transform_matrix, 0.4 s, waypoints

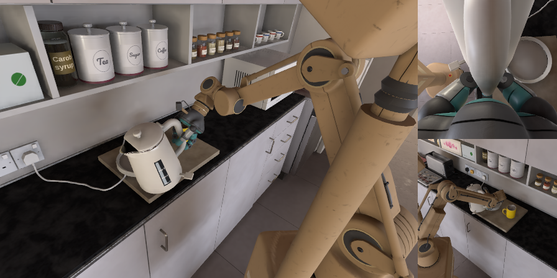R 448 416 183, -47 55 -69, 88 30 -36, 27, tips 0 -8 118, 8 5 119, -47 27 118. Camera -219 412 651, 82 -13 -56, -9 -99 8
matrix: -0.015 0.883 -0.469 0.448 0.781 0.304 0.546 0.416 0.625 -0.358 -0.694 0.183; gripper: 0.027; thumb: 0.000 -0.008 0.118; index: 0.008 0.005 0.119; middle: -0.047 0.027 0.118

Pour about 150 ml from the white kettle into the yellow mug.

matrix: 0.126 0.939 -0.319 0.490 0.813 0.087 0.576 0.332 0.568 -0.332 -0.753 0.203; gripper: 0.012; thumb: 0.000 0.011 0.100; index: -0.015 -0.010 0.094; middle: -0.018 0.009 0.108
